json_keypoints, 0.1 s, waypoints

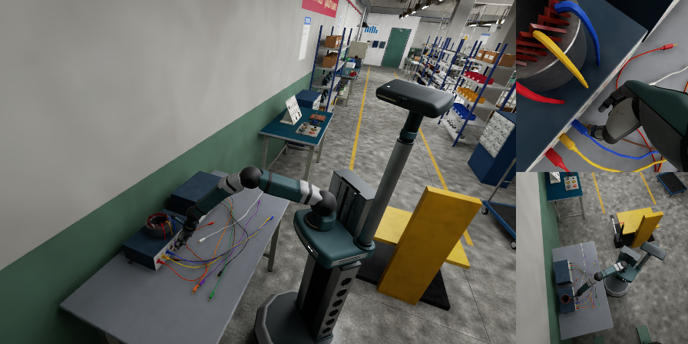R 685 -263 57, 60 36 -72, -37 -67 -64, 20, tips 15 23 124, 16 72 126, 6 44 73. Base. Camera 698 741 1108, -33 -79 -51, -94 34 8
{"arm": {"points": [613.5, -306.0, 143.0, 692.6, -249.6, 69.7, 677.8, -276.7, 43.9], "thumb": [14.8, 22.6, 124.1], "index": [15.6, 72.1, 125.6], "middle": [6.0, 43.7, 73.4]}, "base": [0.0, 0.0, 0.000]}

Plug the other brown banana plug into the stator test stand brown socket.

{"arm": {"points": [601.9, -303.5, 138.6, 681.1, -242.3, 68.9, 675.5, -278.2, 44.7], "thumb": [14.9, 20.3, 123.9], "index": [15.4, 73.7, 125.5], "middle": [6.0, 43.9, 73.8]}, "base": [0.2, 0.0, -0.001]}
